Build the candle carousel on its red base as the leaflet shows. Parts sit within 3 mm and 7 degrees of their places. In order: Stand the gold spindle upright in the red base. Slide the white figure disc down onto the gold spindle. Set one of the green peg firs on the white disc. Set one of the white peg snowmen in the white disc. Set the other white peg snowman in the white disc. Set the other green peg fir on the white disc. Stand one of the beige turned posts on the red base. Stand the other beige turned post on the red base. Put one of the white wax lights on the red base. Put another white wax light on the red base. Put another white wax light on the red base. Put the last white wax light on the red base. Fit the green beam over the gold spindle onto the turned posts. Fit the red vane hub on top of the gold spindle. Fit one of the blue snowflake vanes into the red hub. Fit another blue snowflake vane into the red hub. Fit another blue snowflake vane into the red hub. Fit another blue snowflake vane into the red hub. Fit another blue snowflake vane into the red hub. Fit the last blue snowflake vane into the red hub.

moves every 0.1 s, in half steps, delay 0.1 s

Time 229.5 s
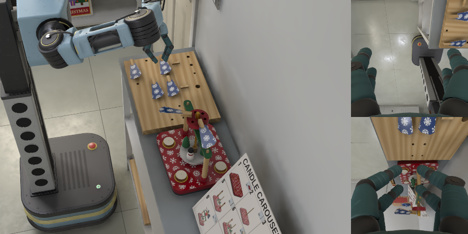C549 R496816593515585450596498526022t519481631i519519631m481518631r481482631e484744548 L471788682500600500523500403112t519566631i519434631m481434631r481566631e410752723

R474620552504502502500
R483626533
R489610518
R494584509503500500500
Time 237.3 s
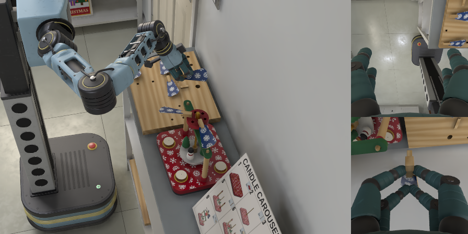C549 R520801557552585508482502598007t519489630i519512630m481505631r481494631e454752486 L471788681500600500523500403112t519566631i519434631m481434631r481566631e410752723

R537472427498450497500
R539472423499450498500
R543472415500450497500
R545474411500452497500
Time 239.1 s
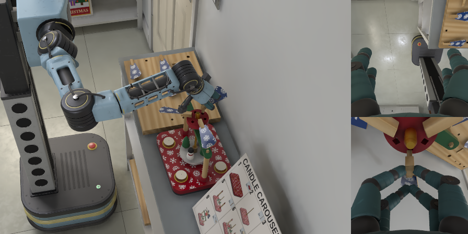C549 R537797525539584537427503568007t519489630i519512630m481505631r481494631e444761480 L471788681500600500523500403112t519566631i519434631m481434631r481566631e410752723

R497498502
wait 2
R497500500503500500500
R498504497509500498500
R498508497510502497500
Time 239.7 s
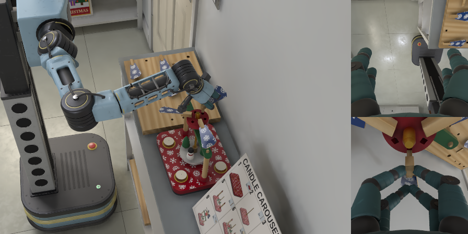C549 R537797526539584538427503568007t519489630i519512630m481505631r481494631e444761480 L471788681500600500523500403112t519566631i519434631m481434631r481566631e410752723

R498512497
R497512500
R497512500
R497512502
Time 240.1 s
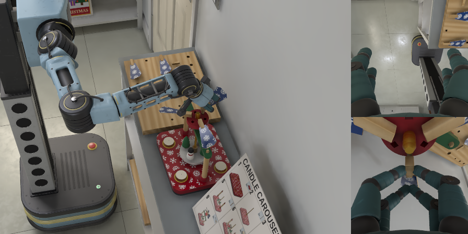C549 R537799525540582541428501569007t519489630i519512630m481505631r481494631e442762479 L471788681500600500523500403112t519566631i519434631m481434631r481566631e410752723

R498512501
R498512501
R497512500
hold
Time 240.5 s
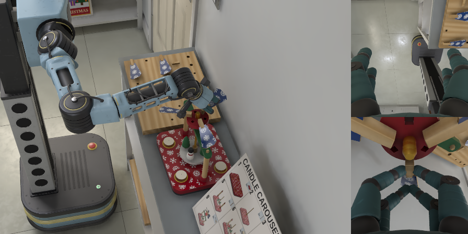C549 R537801525540582541428501569007t519489630i519512630m481505631r481494631e442762479 L471788681500600500523500403112t519566631i519434631m481434631r481566631e410752723

R496504501
hold
R498500501
hold
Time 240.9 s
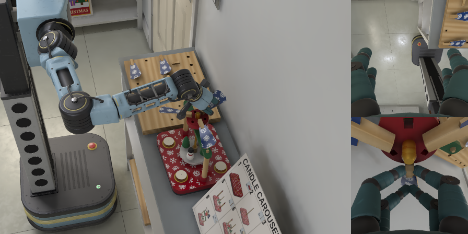C549 R537802525540582541428501569007t519489630i519512630m481505631r481494631e442763479 L471788681500600500523500403112t519566631i519434631m481434631r481566631e410752723

hold
hold
hold
Rt500505498i500492497m500491496r500509496
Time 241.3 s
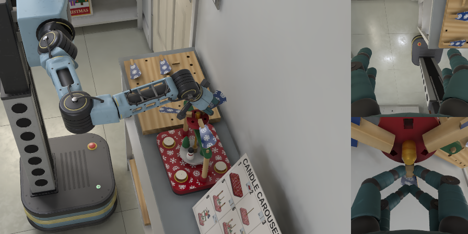C549 R537802525540582541428501569007t519489630i519512630m481505631r481494631e442763479 L471788681500600500523500403112t519566631i519434631m481434631r481566631e410752723

Rt500501500i500499500m500499500r500501500
Rt500498500i500502500m500502500r500498500
Rt500496500i500504500m500504500r500496500
Rt500493500i500507500m500511500r500489500
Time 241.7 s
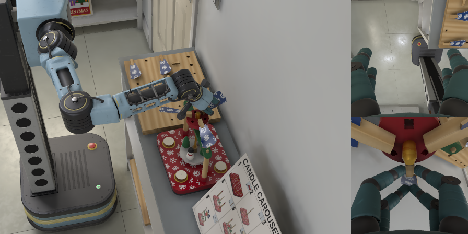C549 R537802525540582541428501569011t519487630i519514631m481507631r481492631e442763479 L471788681500600500523500403112t519566631i519434631m481434631r481566631e410752723

Rt500493500r500490500
Rt500497501i500502501m500508500
hold
Ri500499500r500498500
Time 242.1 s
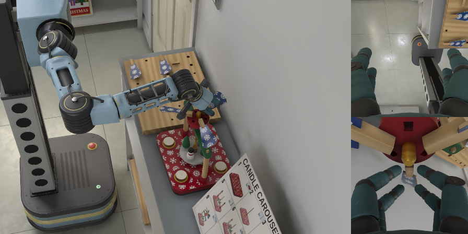C549 R537802525540582541428501569022t519481631i519519631m481517631r481483631e442763479 L471788681500600500523500403112t519566631i519434631m481434631r481566631e410752723

R497496502
R497490502
R497480500
R495466504500498500500
R493450510
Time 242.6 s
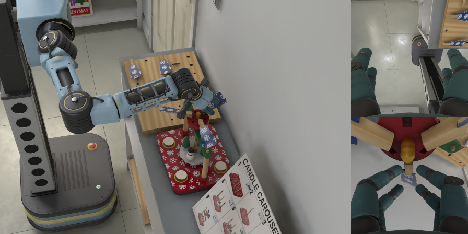C549 R537801525540582541428501569021t519481631i519518631m481518631r481481631e442763479 L471788681500600500523500403112t519566631i519434631m481434631r481566631e410752723

R489446531500494500500
R480458560500492500500
R469478591502486499500
R461500620502480499500
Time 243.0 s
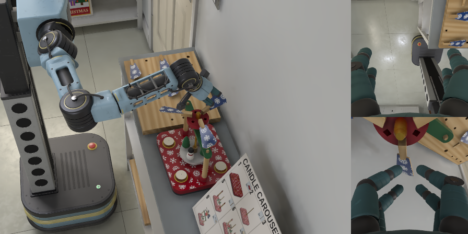C549 R536794529539582542426501567021t519481631i519518631m481518631r481481631e443761480 L471788681500600500523500403112t519566631i519434631m481434631r481566631e410752723

R454516638502474499500
R448526647502470499500
R447532648504468499500e545474526
R445534649504464499500
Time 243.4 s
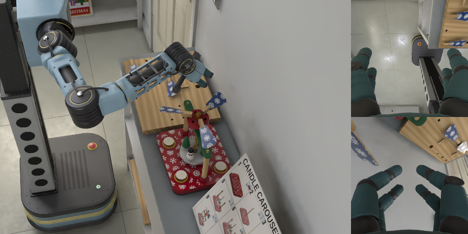C549 R529795551534582547418501557021t519481631i519518631m481518631r481481631e448759482 L471788681500600500523500403112t519566631i519434631m481434631r481566631e410752723

R447534648504462499500
R447534648504460499500
R447536648506458501500
R448536650507458500500e579480571
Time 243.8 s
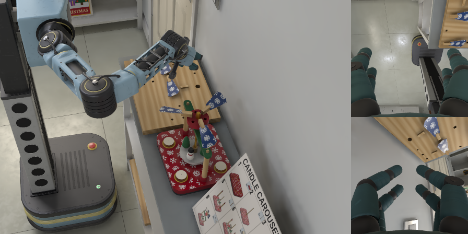C549 R520801576524581554408501539021t519481631i519518631m481518631r481481631e457754488 L471788681500600500523500403112t519566631i519434631m481434631r481566631e410752723

R448536650506458498500e581482584
R448536650504458499500e581486597
R448540647504458499500e578498606
R449544644506460501500e573512613
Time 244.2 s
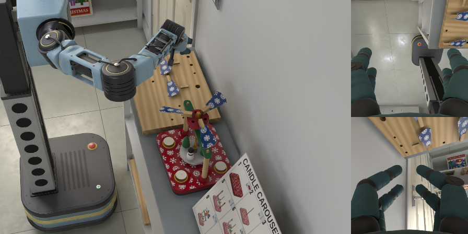C549 R512807601510579560401500516021t519481631i519518631m481518631r481481631e470751501 L471788681500600500523500403112t519566631i519434631m481434631r481566631e410752723

R451554637506462501500e563526610
R456568621506466501500e554540607
R463586601504470499500
R471602577504474499500
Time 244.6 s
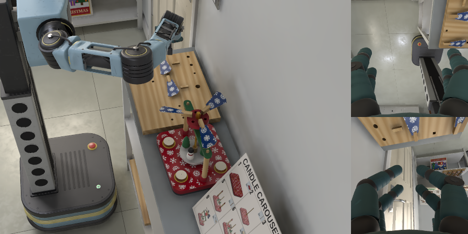C549 R504816624495578562400499493021t519481631i519518631m481518631r481481631e482754519 L471788682500600500523500403112t519566631i519434631m481434631r481566631e410752723

R478614557504478499500
R485620536504482499500e512580556
R490610520504486499500
R494586509502490499500
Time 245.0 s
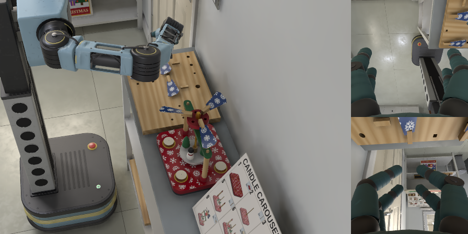C549 R499833635486577562402499479021t519481631i519518631m481518631r481481631e486766531 L471788682500600500523500403112t519566631i519434631m481434631r481566631e410752723

R498556501
R499528498
hold
hold
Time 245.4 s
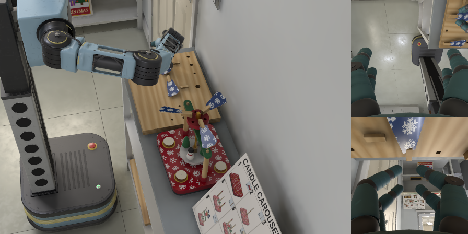C549 R499845637483577562403499475021t519481631i519518631m481518631r481481631e486773535 L471788682500600500523500403112t519566631i519434631m481434631r481566631e410752723

hold
R499500498
hold
hold
R498500497
R499500496
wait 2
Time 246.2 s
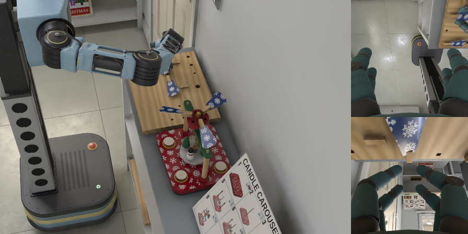C549 R499845636484577562403499475021t519481631i519518631m481518631r481481631e486774535 L471788682500600500523500403112t519566631i519434631m481434631r481566631e410752723

hold
R494504509
R493512520502500499500
R493526523
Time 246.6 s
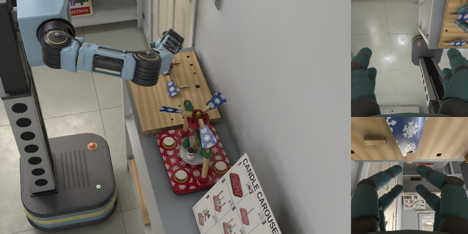C549 R499846637484577562403499475021t519481631i519518631m481518631r481481631e486774535 L471788682500600500523500403112t519566631i519434631m481434631r481566631e410752723

R494538519
R496540511
R497536502
hold
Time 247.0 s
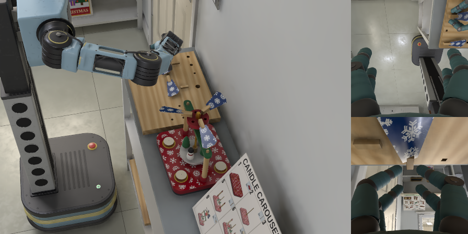C549 R498852640484576562403500475021t519481631i519518631m481518631r481481631e485778539 L471788682500600500523500403112t519566631i519434631m481434631r481566631e410752723

R498512497
hold
hold
hold
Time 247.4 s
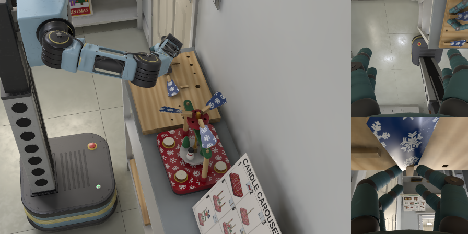C549 R498854640484576562403500475021t519481631i519518631m481518631r481481631e485780540 L471788682500600500523500403112t519566631i519434631m481434631r481566631e410752723

Rt500506500i500495500m500494500r500505500
hold
Rt500506500m500494500r500505500
Rt500506500i500495500m500494500r500506500
Rt500506500i500495500m500494500r500505500
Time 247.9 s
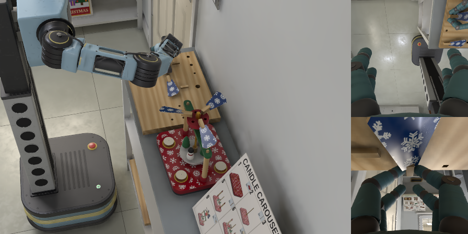C549 R498854640484576562403500475011t519487631i519514631m481512631r481486631e485780540 L471788682500600500523500403112t519566631i519434631m481434631r481566631e410752723

Rt500500499i500500499m500494500r500506500
Ri500500499m500494500r500506500
Rr500506500
Rt500507498i500492498m500494497r500505497
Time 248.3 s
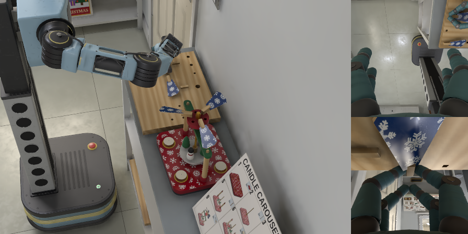C549 R498854640484576562403500475011t519488631i519515631m481506632r481492632e485780540 L471788682500600500523500403112t519566631i519434631m481434631r481566631e410752723

Rt500511497i500486495m500489494r500510494
Rt500513495i500481492m500484490r500515491
Rr500514492
Rm500486492
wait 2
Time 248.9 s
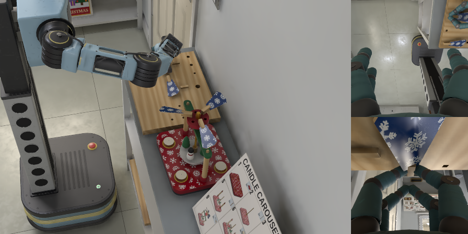C549 R498854640484576562403500475007t519491631i519513631m481504630r481493630e485780540 L471788682500600500523500403112t519566631i519434631m481434631r481566631e410752723

R499488498e502484499
R499476498e503478498
R497460500
R496450495500502500500
R500436483500504500500
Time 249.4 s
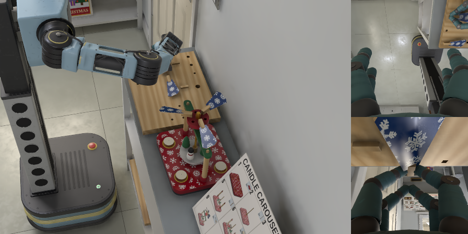C549 R498851640484576563403500475007t519491631i519513631m481504630r481493630e486777539 L471788682500600500523500403112t519566631i519434631m481434631r481566631e410752723

R503424465500508500500
R510420437500514500500e494442429
R514422412500518500500e487442410
R517430394501522502500e472446393
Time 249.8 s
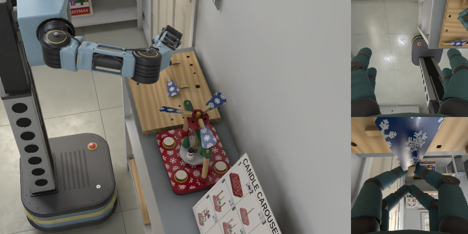C549 R499840636487577563402500480007t519491631i519513631m481504630r481493630e486769533 L471788682500600500523500403112t519566631i519434631m481434631r481566631e410752723

R519438383501524502500e461456389
R519444380501526502500e451464389
R520448377500530500500e440474387
R520448377500532500500e431478392
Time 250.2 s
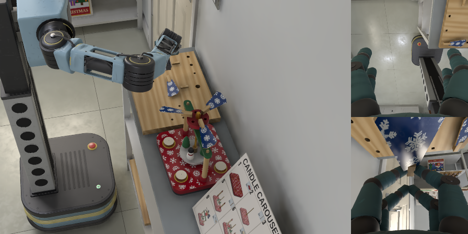C549 R503829618496576565400501493007t519491631i519513631m481504630r481493630e480760514 L471788682500600500523500403112t519566631i519434631m481434631r481566631e410752723

R520448377501534502500e423486398
R520446377501534502500e416492406
R519446380501536502500
R519444380500536500500
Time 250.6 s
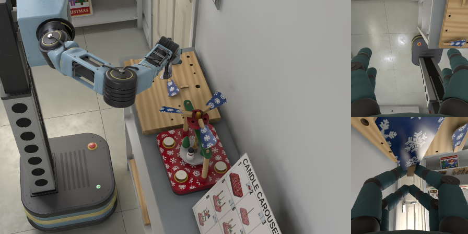C549 R507820597508576565401500512007t519491631i519513631m481504630r481493630e468757496 L471788682500600500523500403112t519566631i519434631m481434631r481566631e410752723

R521442381500536500500
R519442380500536500500
R521442379500536500500
R519444380500536500500
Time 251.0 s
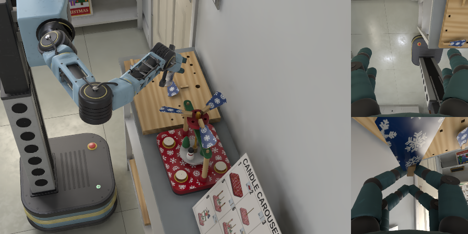C549 R511810578522575562406500533007t519491631i519513631m481504630r481493630e451760483 L471788681500600500523500403112t519566631i519434631m481434631r481566631e410752723

R521442379500534500500
R521444379500532500500
R520444377500530500500
R520448377500528500500
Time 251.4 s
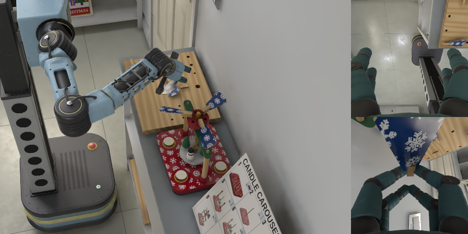C549 R515801558534575557414500551007t519491631i519513631m481504630r481493630e437765477 L471788681500600500523500403112t519566631i519434631m481434631r481566631e410752723

R520448377500526500500e458526494
R520454374498522501500e466524495
R520458374498518501500e479520499
R520472374
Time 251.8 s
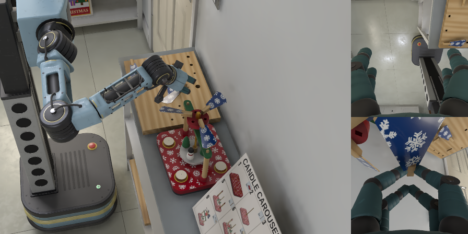C549 R518792537542574552422500563007t519491631i519513631m481504630r481493630e429770476 L471788681500600500523500403112t519566631i519434631m481434631r481566631e410752723

R520486377
R516510395
R511530419500502500500
R507542450
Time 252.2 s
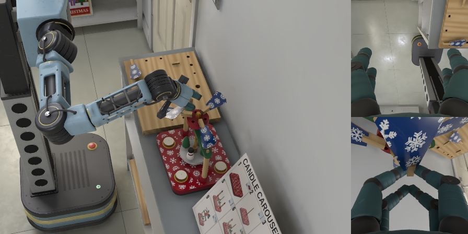C549 R522789517544575550425500566007t519491631i519513631m481504630r481493630e426772475 L471788681500600500523500403112t519566631i519434631m481434631r481566631e410752723

R502540473
R500528490
hold
hold
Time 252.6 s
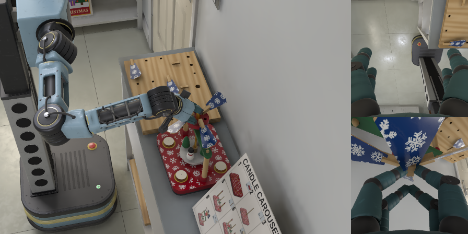C549 R523796511544575550425500567007t519491631i519513631m481504630r481493630e425772475 L471788681500600500523500403112t519566631i519434631m481434631r481566631e410752723

R497500500
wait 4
R497498502
hold
R497498502
R497498502
hold
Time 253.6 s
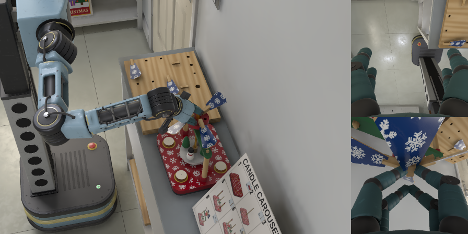C549 R523797511544575550426500567007t519491631i519513631m481504630r481493630e425772475 L471788681500600500523500403112t519566631i519434631m481434631r481566631e410752723

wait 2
R501500502497498502500
R505502504496498505500
R508506504496498508500
R506508505
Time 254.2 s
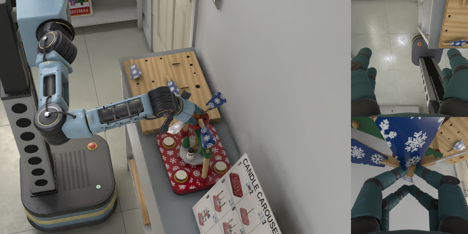C549 R524797511543576549425500566007t519491631i519513631m481504630r481493630e426772475 L471788681500600500523500403112t519566631i519434631m481434631r481566631e410752723

R502510503
R498512501
R497512500
R497512500
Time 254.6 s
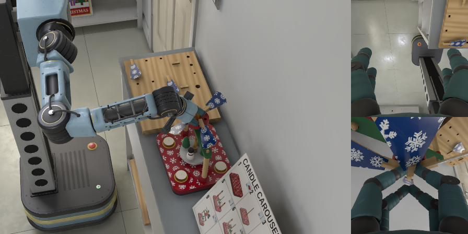C549 R525799511541577549425498566007t519491631i519513631m481504630r481493630e428771476 L472788681500600500523500403112t519566631i519434631m481434631r481566631e410752723

R498512501
R498512501
R498512501
hold
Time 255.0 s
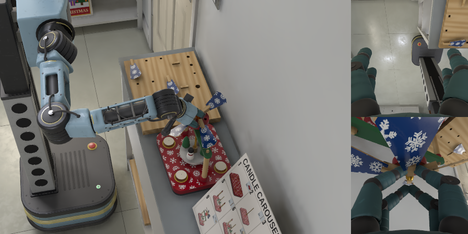C549 R525801511541577549425498566007t519491631i519513631m481504630r481493630e427771475 L471788681500600500523500403112t519566631i519434631m481434631r481566631e410752723

R496504501
hold
hold
hold
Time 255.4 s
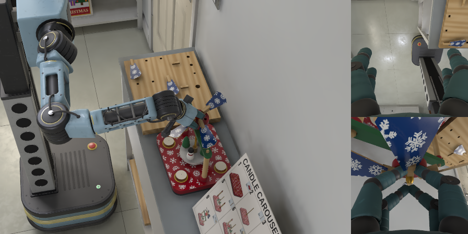C549 R525802511541577549425498566007t519491631i519513631m481504630r481493630e427771475 L471788681500600500523500403112t519566631i519434631m481434631r481566631e410752723

Rt500508497i500486494m500490495r500510495
Rt500503499i500495498m500496498r500504498
Rt500499500i500501500m500501500r500499500
Rt500497500i500503500m500503500r500497500
Rt500495500i500505500m500505500r500495500
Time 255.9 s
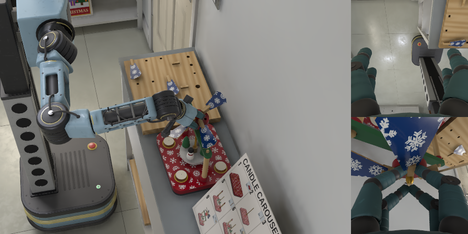C549 R525802511541577548425498566009t519490631i519515631m481505631r481492630e427771475 L471788681500600500523500403112t519566631i519434631m481434631r481566631e410752723

Rt500491500i500508500m500511500r500491500
Rt500494500i500504500
R498498501i500499500m500508501
Rr500497501
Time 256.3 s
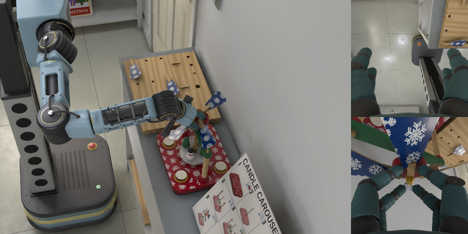C549 R525802511541577548425498566023t519482631i519521631m481514631r481485631e427771475 L471788681500600500523500403112t519566631i519434631m481434631r481566631e410752723

Ri500498500m500502500
R497494500
R497484500
R497472502
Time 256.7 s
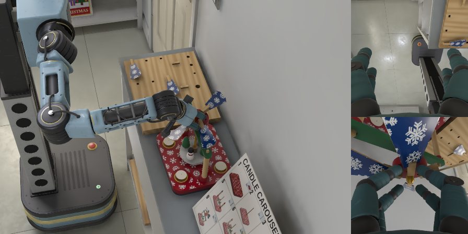C549 R525802511541577548425498566021t519481631i519519631m481518631r481482631e427771475 L471788681500600500523500403112t519566631i519434631m481434631r481566631e410752723

R494456509500498500500
R490446520500496500500
R477452545500494500500
R464466575500490500500e501508502
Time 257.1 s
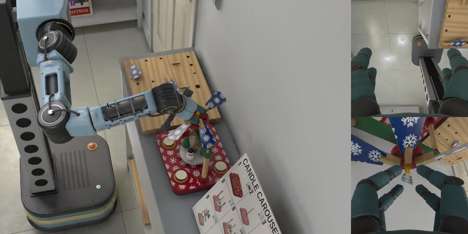C549 R524795513540577549424498565021t519481631i519519631m481518631r481482631e428770476 L471788681500600500523500403112t519566631i519434631m481434631r481566631e410752723

R450488606500486500500
R441506627500480500500
R434520638500476500500
R432528642500472500500
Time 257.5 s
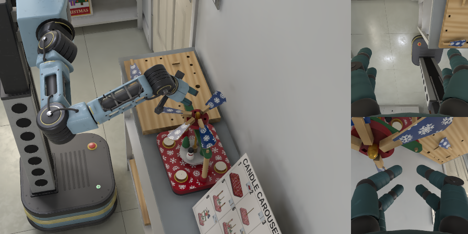C549 R516793530536578551419499559021t519481631i519519631m481518631r481482631e427771476 L471788681500600500523500403112t519566631i519434631m481434631r481566631e410752723

R430530643502468499500
R430532643503466500500
R430532643503466500500
R430532643503464500500
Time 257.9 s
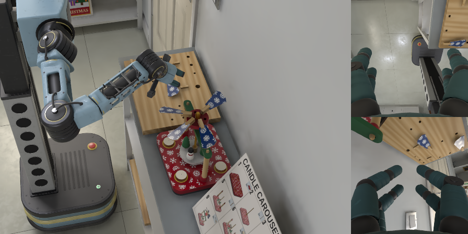C549 R505798554527578557410499544021t519481631i519519631m481518631r481482631e430769476 L471788681500600500523500403112t519566631i519434631m481434631r481566631e410752723

R429532644502462499500
R430532643502462499500
R430532643503462500500e605450546
R430532643503462500500e616446563
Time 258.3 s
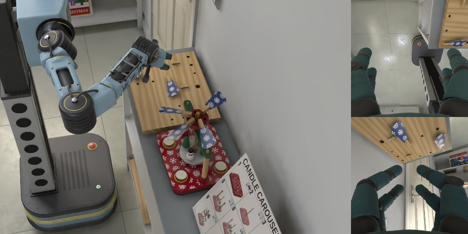C549 R494804578515578561403500525021t519481631i519519631m481518631r481482631e442763479 L471788681500600500523500403112t519566631i519434631m481434631r481566631e410752723

R429534642503462500500e620442582
R429536642502464499500
R431542640502466499500
R431550635503466500500
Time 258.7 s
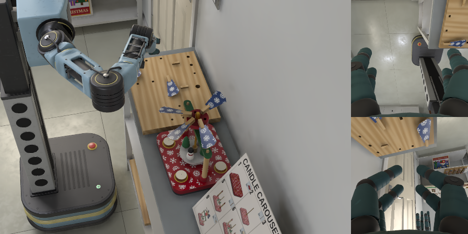C549 R483810602502577563400500504021t519481631i519519631m481518631r481482631e462754491 L471788681500600500523500403112t519566631i519434631m481434631r481566631e410752723

R439562621503470500500e593496626
R446576604503474500500e576512623
R458592580503478500500e558530607
R466606561503480500500
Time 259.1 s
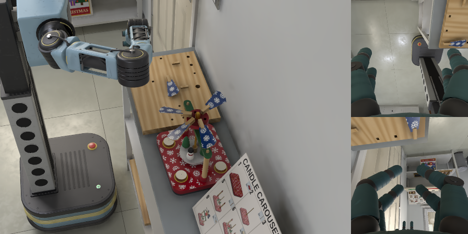C549 R473820621491577563401499487021t519481631i519519631m481518631r481482631e478751512 L471788682500600500523500403112t519566631i519434631m481434631r481566631e410752723

R477614540502482499500
R484614525502486499500
R490594513502490499500
R494568505502494499500
